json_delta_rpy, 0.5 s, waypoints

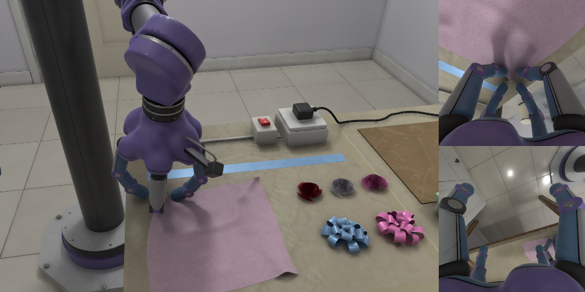R 708 -204 930, 0 0 -100, -21 98 0, 195, tips 0 -110 179, 109 0 179, 0 109 179, -109 0 179. L 616 115 760, -15 -8 -99, 94 -33 -12, 36, tips 0 29 177, 28 0 177, 0 -27 177, -28 0 176. Camera 1118 30 1217, -76 30 -58, 36 93 0

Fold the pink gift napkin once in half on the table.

{"right": {"position": {"x": 0.1, "y": 0.1, "z": 0.0}}, "left": {"position": {"x": 1.9, "y": 2.3, "z": -6.7}, "rotation": {"roll": 0.1, "pitch": 0.5, "yaw": 0.0}, "grip": 0.00, "thumb": {"thumb_x": 0.0, "thumb_y": -18.1, "thumb_z": -8.3}, "index": {"index_x": -25.6, "index_y": -0.1, "index_z": -11.8}, "middle": {"middle_x": 0.1, "middle_y": 25.6, "middle_z": -12.1}, "ring": {"ring_x": 24.8, "ring_y": 0.1, "ring_z": -11.2}}}
